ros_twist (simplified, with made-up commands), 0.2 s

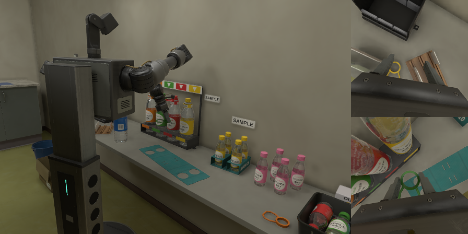R 479 -200 206, 25 -28 -93, -75 -66 0, 49. L 605 515 126, 51 -5 -86, -9 -100 0, 79. Base. Camera -854 -829 629, 89 38 -27, 40 -91 4

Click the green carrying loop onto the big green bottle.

right_twist: {linear: {x: 0.014, y: 0.023, z: 0.187}, angular: {x: -0.07, y: -0.08, z: 0.38}}
right_gripper: {position: 0.039}
left_twist: {linear: {x: -0.064, y: 0.095, z: -0.062}, angular: {x: 0.00, y: 0.09, z: 0.42}}
left_gripper: {position: 0.071}
cmd_vel: {linear: {x: 0.000, y: 0.000}, angular: {z: 0.00}}
